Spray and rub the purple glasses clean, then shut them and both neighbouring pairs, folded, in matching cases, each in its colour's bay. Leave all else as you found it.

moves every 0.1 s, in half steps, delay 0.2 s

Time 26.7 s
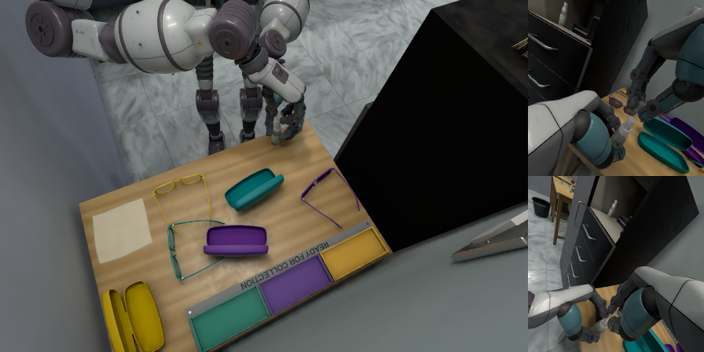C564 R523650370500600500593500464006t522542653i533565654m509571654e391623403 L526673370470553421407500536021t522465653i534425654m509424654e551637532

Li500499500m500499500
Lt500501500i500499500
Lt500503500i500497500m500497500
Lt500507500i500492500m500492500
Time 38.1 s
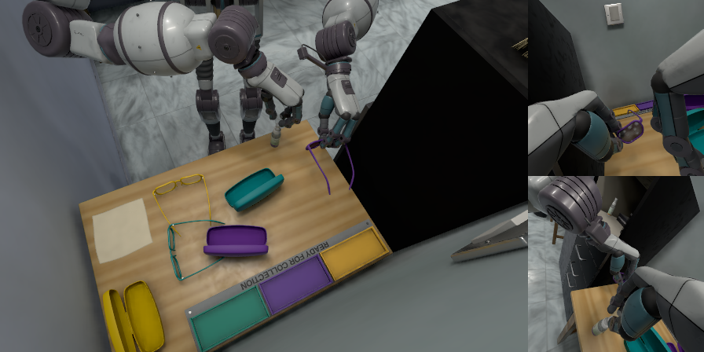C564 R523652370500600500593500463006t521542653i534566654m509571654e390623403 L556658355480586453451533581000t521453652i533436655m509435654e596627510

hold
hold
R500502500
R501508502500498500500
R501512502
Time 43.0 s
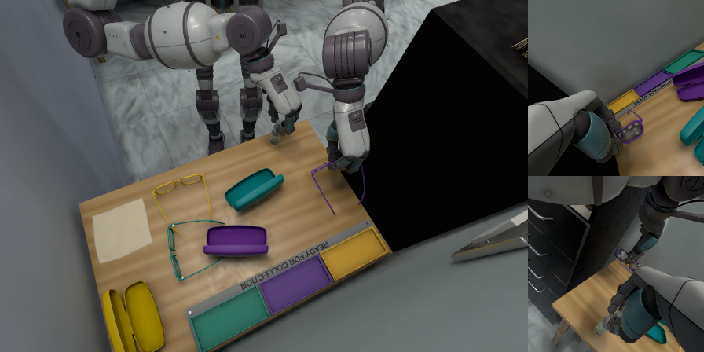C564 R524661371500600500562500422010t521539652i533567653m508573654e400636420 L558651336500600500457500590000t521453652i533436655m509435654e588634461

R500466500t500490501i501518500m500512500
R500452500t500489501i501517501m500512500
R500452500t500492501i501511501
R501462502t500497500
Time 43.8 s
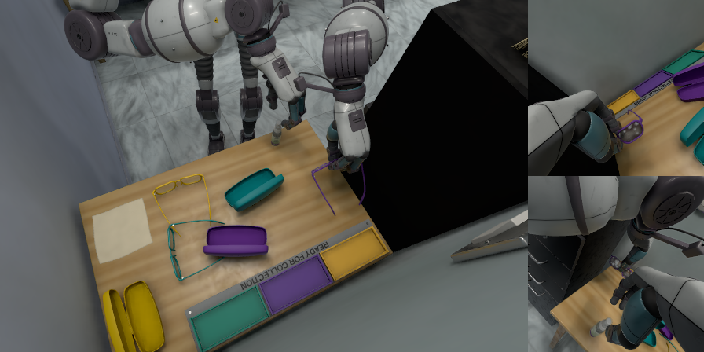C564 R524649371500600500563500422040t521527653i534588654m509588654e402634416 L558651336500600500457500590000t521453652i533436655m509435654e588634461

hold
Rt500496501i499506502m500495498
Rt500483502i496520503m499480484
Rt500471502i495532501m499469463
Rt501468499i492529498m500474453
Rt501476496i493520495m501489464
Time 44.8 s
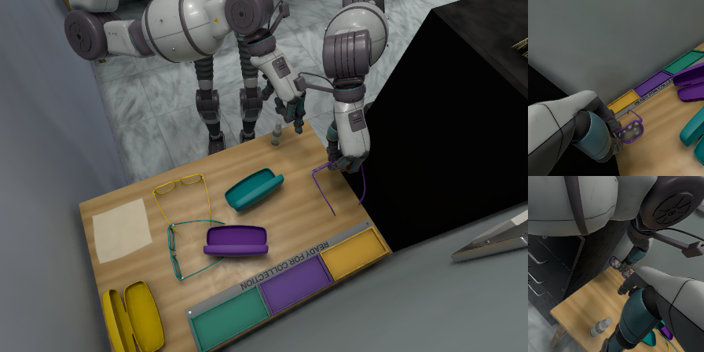C564 R524649371500600500563500422083t522487652i522628653m508555596e402634416 L558651336500600500457500590000t521453652i533436655m509435654e588634461

hold
R495500497500502500500t500507501i500491502
R476500483500508500500t500510501i500488502e480496498
R452500466500516500500
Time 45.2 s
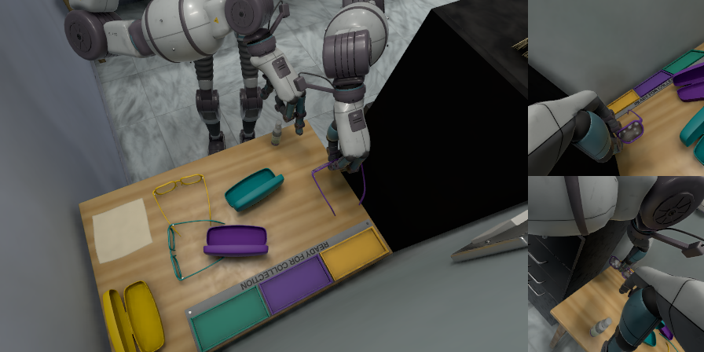C564 R523649371500600500562500422082t522488652i522627654m508555593e402634416 L558651336500600500457500590000t521453652i533436655m509435654e588634461

R425502448502526499500t499506500i500495500
R409502438502532499500t499505501i500496501
R399504432500536500500t500514501i501487501m500500497
R401506431500536500500t500505500i500497500m500500499e450488512
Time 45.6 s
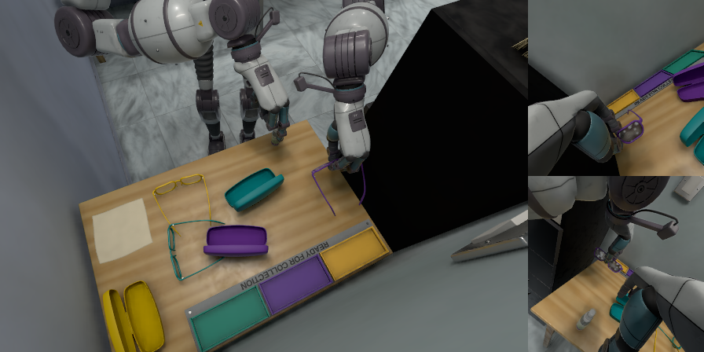C564 R507649359501600501545500411064t521500654i522615655m508555593e394633418 L558651336500600500457500590000t521453652i533436655m509435654e588634461

R401508431501538502500t500508500i500494500m500500498e453488509 Li497513494
R401510431500538503500t500494499i499507499m500500502e460488511 L500500500
R402512433498538501500e467492514
R401514431498538501500e470492511
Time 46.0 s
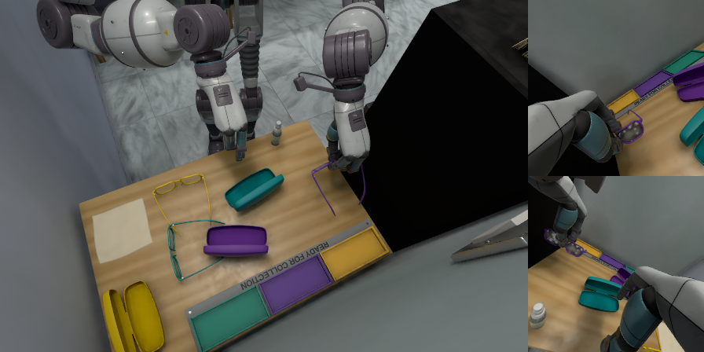C564 R485651344500600501519501402058t521504653i522612655m508554592e384631421 L558651336500600500457500590000t521453652i533436654m509435654e588634461

R401518431501538502500e475494510
R402518430498538501500e479492506
R402524433498538501500e484494505
R403530434500538503500e488496504
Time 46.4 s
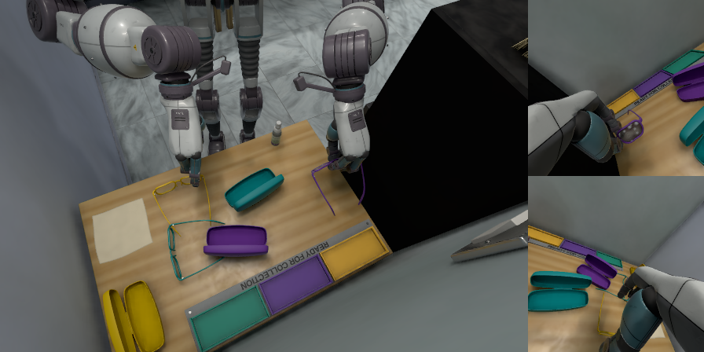C564 R464654329501600501491501400064t521501653i521615655m508555593e378629423 L558651336500600500457500590000t521453652i533436654m509435654e588634461

R403530434500536500500e493496501
R406534434500536500500e496496498
R407546436500536503500e499498496
R410550436498534501500
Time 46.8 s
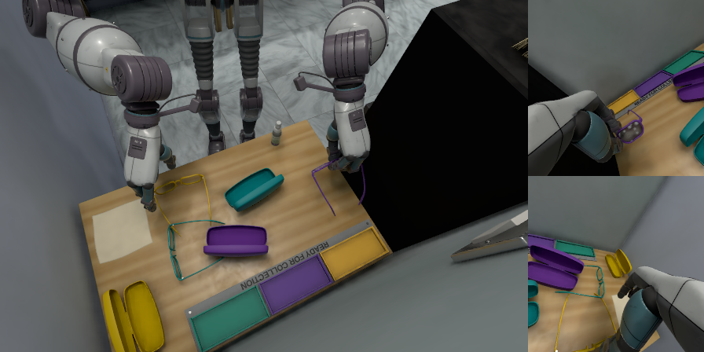C564 R446660317501600502468503405064t521501653i521615655m508555593e376628423 L558651336500600500457500590000t521453652i533436654m509435654e588634461

R415558440498530501500
R423562446498528501500
R439554456498522501500
R461542470498514501500
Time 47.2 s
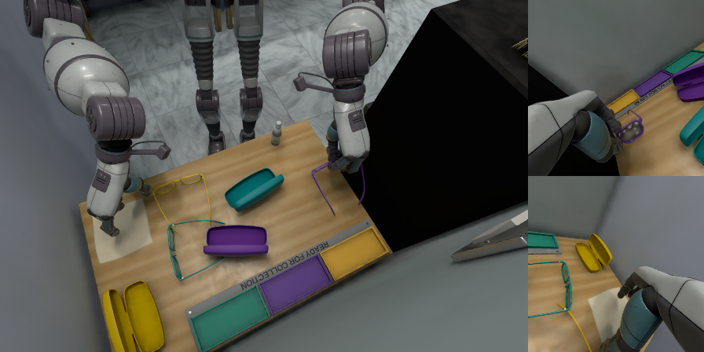C564 R428672305501600502447502415064t521501653i521615655m508555593e377628422 L558651336500600500457500590000t521453652i533436654m509435654e588634461

R480522485
R495508497498502501500
hold
hold
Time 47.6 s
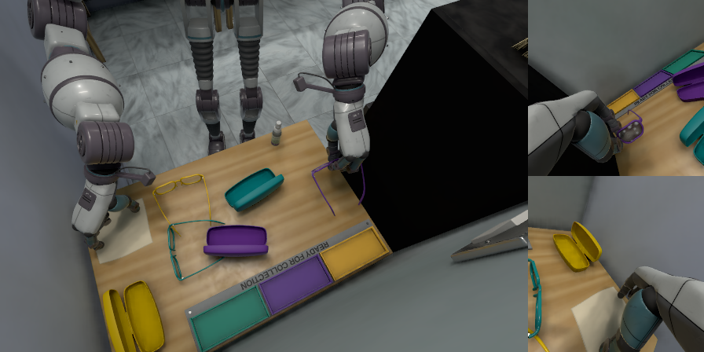C564 R422677300501600501441502419064t521501653i521615655m508555593e379629421 L558651336500600500457500590000t521453652i533436654m509435654e588634461

hold
hold
R503510497
R503524495
R502530493
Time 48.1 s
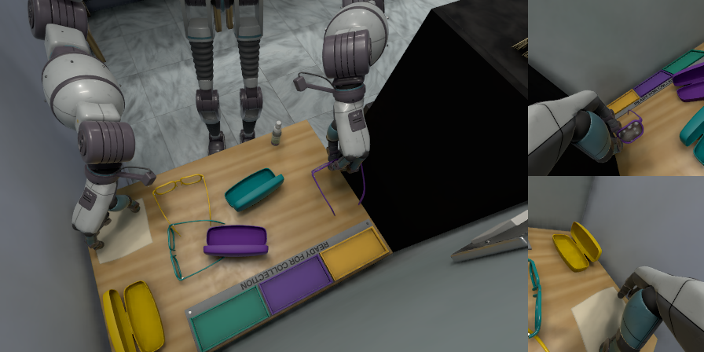C564 R422678300501600501441502419064t521501653i521615655m508555593e379629421 L558651336500600500457500590000t521453652i533436654m509435654e588634461

R501522494498500501500
R500514500
R500512503
Ri501501500
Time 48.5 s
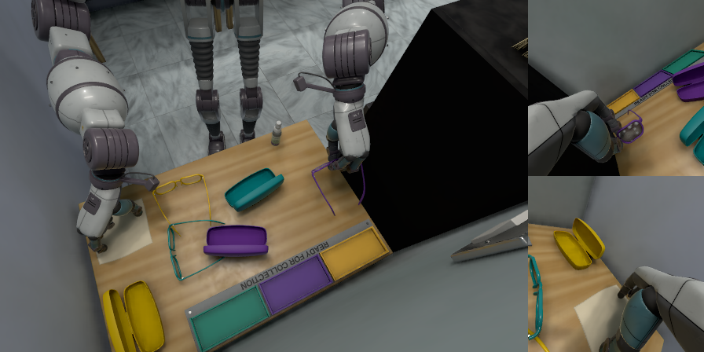C564 R423682299500600500441500419064t521501653i521615655m508555593e381629421 L558651336500600500457500590000t521453652i533436654m509435654e588634461

hold
hold
Rt500502501i501500500
R500510500t500506500i501496500
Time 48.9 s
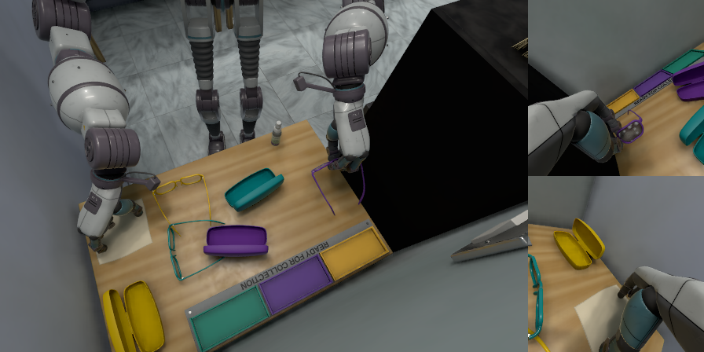C564 R423682299501600500441501419062t522502653i521615654m508555593e381630421 L558651336500600500457500590000t521453652i533436654m509435654e588634461

R500508500t500509500i500492500
Rt500513500i500489500
Rt500514500i500487500
R498506501t500513500i500486500
Rt500512500i501486500
Rt500510501i501487501
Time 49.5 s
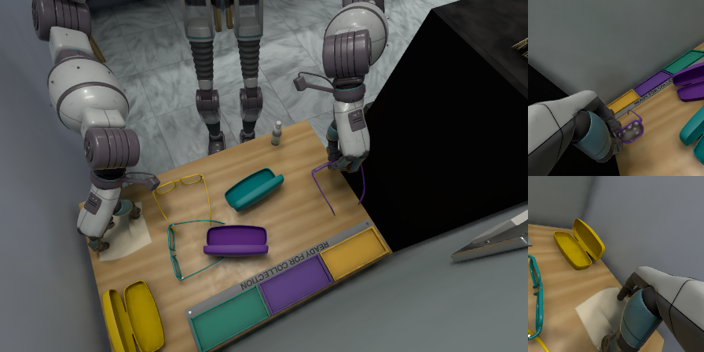C564 R423682299501600501441501419042t521516653i521602654m508555593e381630421 L558651336500600500457500590000t521453652i533436654m509435654e588634461

R501508502t500509501i501488501
Rt500509500i501488500
R501510502501500502500t500510500i501487500
Rt501511500i502487500
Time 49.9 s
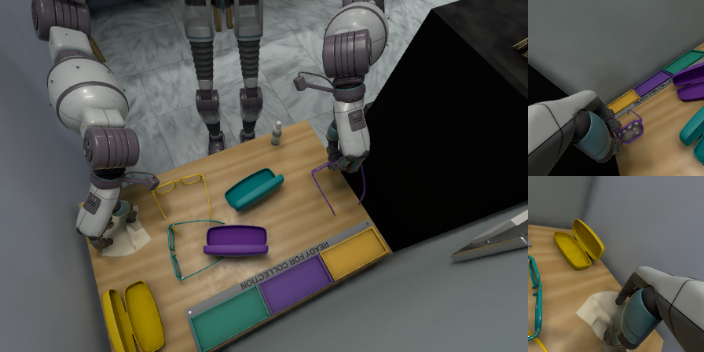C564 R423681299500600500441500419028t521524654i522592655m508555593e381629421 L558651336500600500457500590000t521453652i533436654m509435654e588634461

R500508503t501511500i502487500
R500508503500500500500t501512499i501493499
Rt500505499i501493499 Lt502476490i498513495
Rt500505500
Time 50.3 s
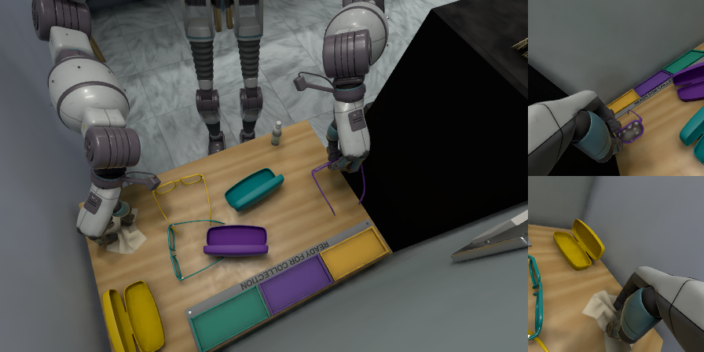C564 R423681299500600500441500419009t521537654i524578655m508555593e381630421 L558651336500600500457500590000t521453652i533436654m509435654e588634461

Rt501508498i501492498m500500499
Rt502522493i503479493m500500496 Li497510496
Rt504532487i506470487
Rt502521492i503481492m500500496
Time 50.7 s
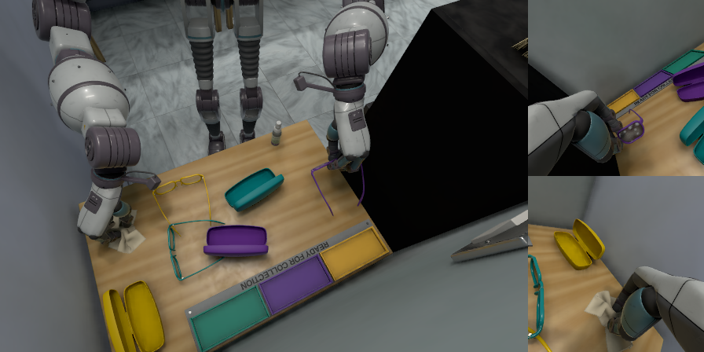C564 R423682300500600500441500419000t522547651i525567652m508555591e381630421 L558651336500600500457500590000t521453652i535436655m509435654e588634461

R500506500t502517494i503485494m500500496
R500508500t501514495i502487495m500500496
Rt501510497i502491497m500500496
Rt501506499i501495499m500500496
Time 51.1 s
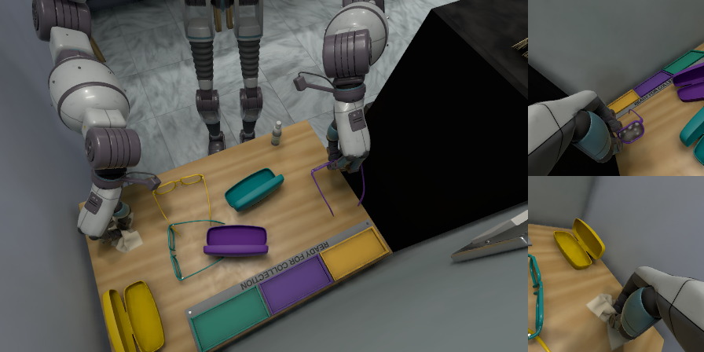C564 R423682299500600500441500419000t522547651i525567653m508555585e381630421 L558651336500600500457500590000t521453652i535436655m509435654e588634461

Rt500503500i500498500m500500496
R498510501t500501500i500499500m500500496
Ri500500501
Rt500499500i500501500m500500501
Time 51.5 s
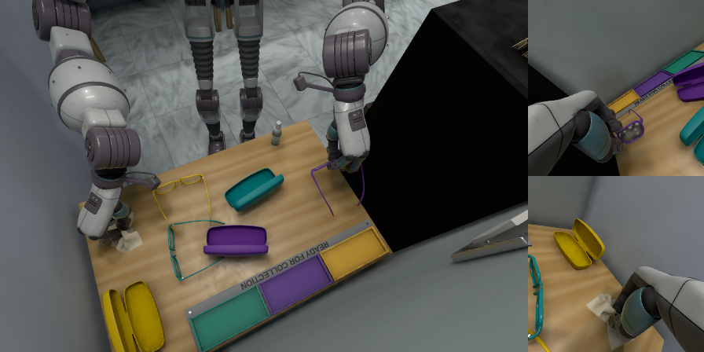C564 R423682299500600500441500419000t522547652i525567653m508555581e381630421 L558651336500600500457500590000t521453652i535436655m509435654e588634461

Ri500502501m500500503
Ri499502501m500500505
Rt499498501i499502501m500500505
Ri499503501m500500504
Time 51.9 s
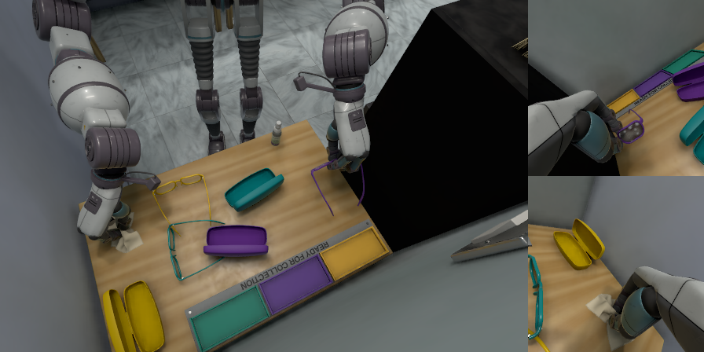C564 R423682299500600500441500419000t522546652i525567654m508555583e381630421 L558651336500600500457500590000t521453652i535436655m509435654e588634461

R500510503t500502500i500501500m500500503
R498508501t501506499i501496499m500500499
R498500501t501508498i501493498m500500496 Lt503476490i496511495
R498486501t501508497i501492497
R500468500t500509497i501491497m500500496
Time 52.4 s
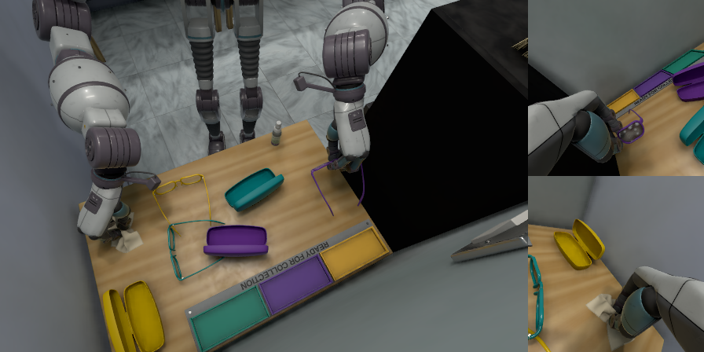C564 R423682300500600500441500419000t522547652i525567654m508555585e381630421 L558651336500600500457500590000t521453652i535436655m509435654e588634461

R500456500t501509497m500500496
R501458502
R500464500m500501497
R499474498
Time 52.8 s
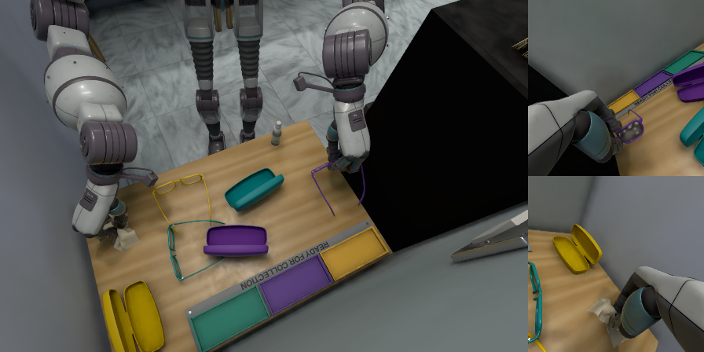C564 R423674300500600500441500419000t522547652i525567654m508555580e380629421 L558651336500600500457500590000t522452652i534435655m509435654e588634461

hold
hold
R500500500
hold
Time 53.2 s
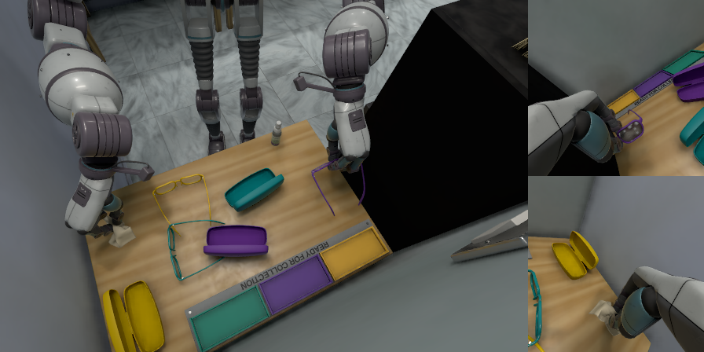C564 R423670300500600500441500419000t522547652i525567654m508556579e379628420 L558651336500600500457500590000t522452652i534435655m509435654e588634461

Lt503477491i497513495
hold
hold
hold
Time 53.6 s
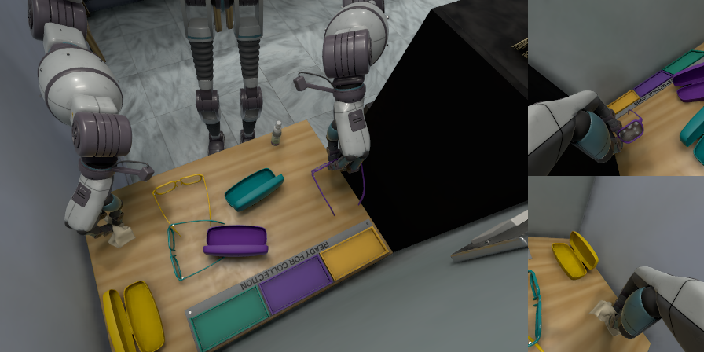C564 R423670299500600500441500419000t522547652i525567654m508556579e379628420 L558651336500600500457500590000t522453652i535436655m509435654e588634461

hold
hold
R503474503 L482486499501504502500
R506446511497498503500e485490494 L461470496502508506500
R517422530492492509500e473488501 L438450491505514509500
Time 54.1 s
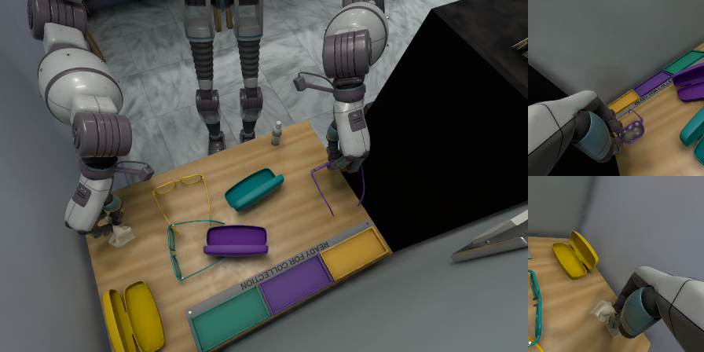C564 R423669300500600500441500419000t522547652i525567654m508556579e379628420 L557650336499600501458499591000t522453652i535436655m509435654e587634460

R533416553490484516500e470492514 L420444487510520512500
R550414565484478521500e473494517 L411442482511526514500
R562416568479472525500e474492513 L407444474513530516500
R576432569478468530500e481494508 L405454468517532517500
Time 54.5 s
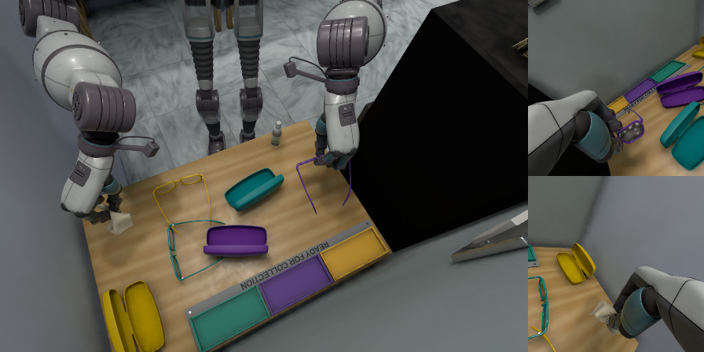C564 R427653307492599493448490415000t522547652i525567654m508556579e373626421 L543640334493600505469493595000t522453652i535436655m509435654e583633448

R586440562475466533500e490494500 L405458461518534519500
R592450554472464535500e499496493 L404464454519538521500
R596460549472464535500e507498489 L406472447522538521500
R599470541471464534500e512500486 L412480435525538521500
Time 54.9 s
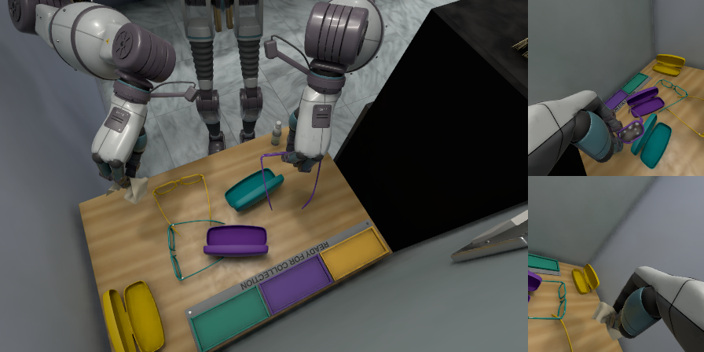C564 R445636321473590467479461410000t522547652i525567654m508556579e371625422 L520630326483596522498478597000t522453652i535436655m509435654e573629428

R595474532472464533500e515498483 L424484431525536521500e452446395
R561490518484476521500e510500490 L454494455517522515500e479460435
R523498507e502500496 L485498481
R504500502
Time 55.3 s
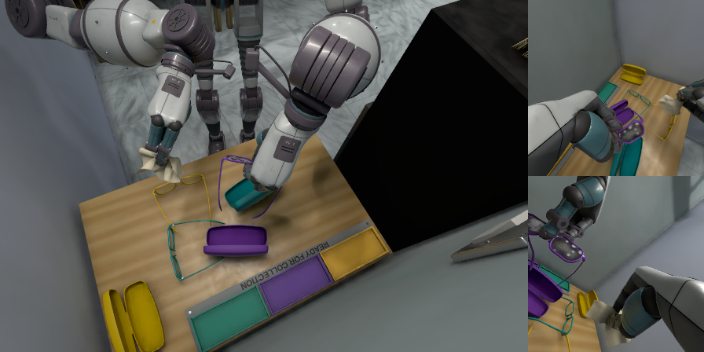C564 R462630326464575445509444418000t522547652i525567654m508556579e373625419 L504626315479588542525463590000t522453652i535436655m509435654e564620409

L501500504
hold
hold
R543496506488486514500 L500504474505506503500
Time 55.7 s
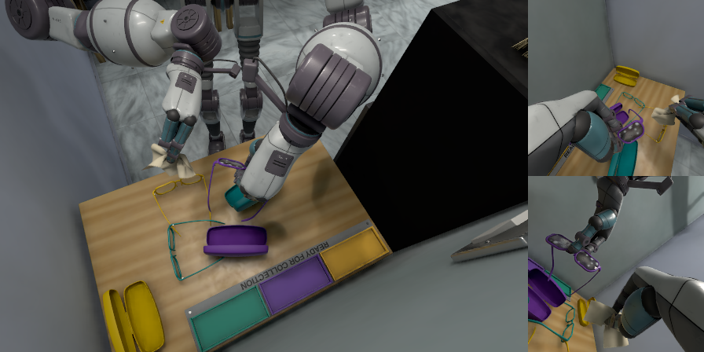C564 R463630327465575444509444418000t522547652i525567654m508556579e373625419 L504626315478588542525464590000t522453652i535436655m509435654e564620409

R587490515476470527500e521498478 L498502456511512507500e496462457
R609490515471464534500e526496469 L498498466508510507500e502466465
R610494506469462535500e530492463
R614498501469462535500e533492458
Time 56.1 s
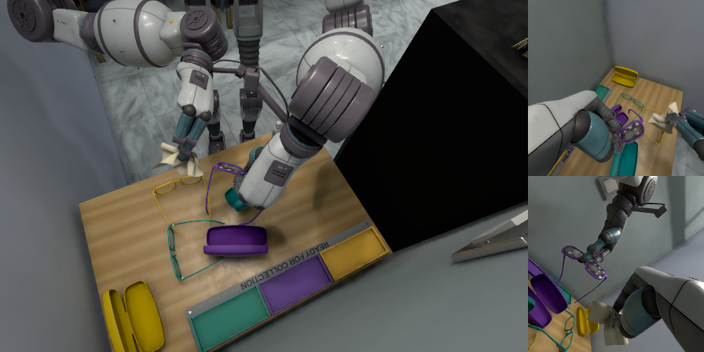C564 R477628328464561429532437429000t522547652i525567654m508556579e377624415 L503626309478585547532460586000t522453652i535436655m509435654e563614402

R616498491471462534500e538488451
R615498477474466531500e544484446
R609502469476468527500e546480445
R589504467484474521500e538482454 Lt504476491
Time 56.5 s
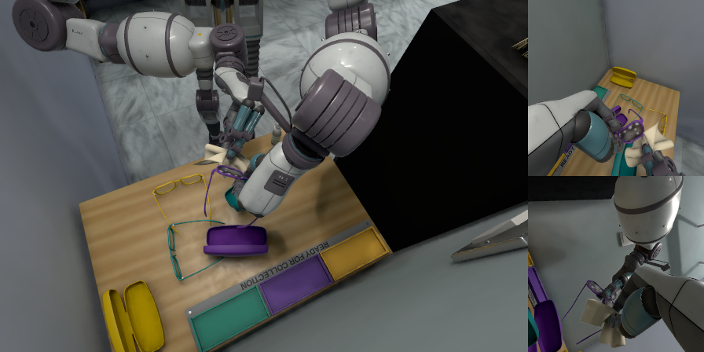C564 R499626326471539412560436452000t522547652i525567654m508556579e386623405 L503626310478585547532461586000t522453652i535436655m509435654e564614403

R563504473488482514500e529486466 Lt503474489i495515494m498513493
R533500484
hold
R500498500500498500500
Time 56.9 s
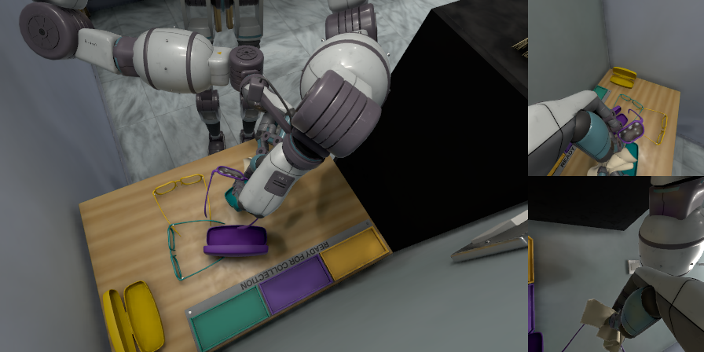C564 R516626320480524405574441469000t522547652i525567654m508556579e393620398 L504626309478585547532461586000t522453652i535436655m509435654e564614403

R500498500500498500500
hold
hold
hold
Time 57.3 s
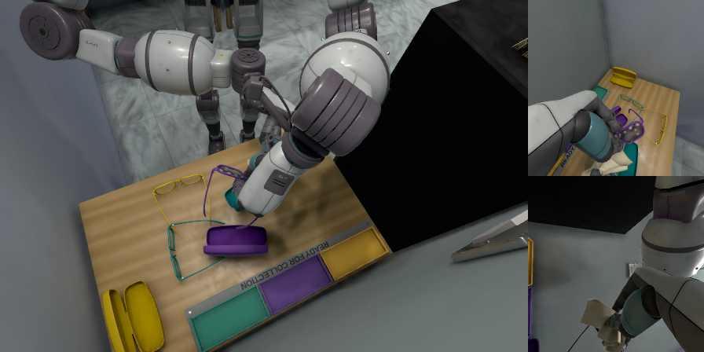C564 R516626320482524405575441470000t522547652i525567654m508556579e392620398 L503626309478585547532461586000t521453652i535437655m509435654e564614403

L500500500
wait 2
R506502495497504505500
R511504488493508508500
R507512484494506505500
